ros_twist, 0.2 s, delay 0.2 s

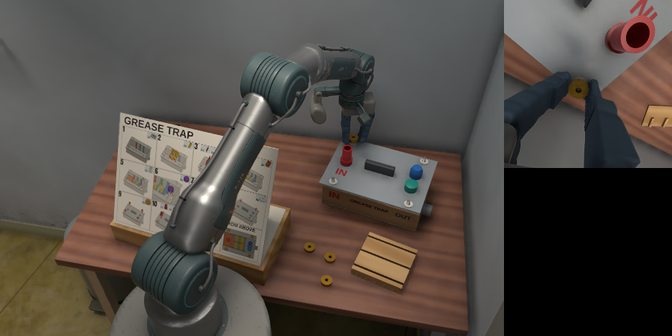R 485 -514 138, 0 0 -100, 17 99 0, 27. Base. Camera -573 -78 1197, 69 -10 -72, -20 -98 -6

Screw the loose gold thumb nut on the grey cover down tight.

twist: {linear: {x: 0.019, y: -0.019, z: -0.001}, angular: {x: 0.00, y: 0.00, z: -1.97}}
gripper: {position: 0.023}
cmd_vel: {linear: {x: 0.000, y: 0.000}, angular: {z: 0.00}}
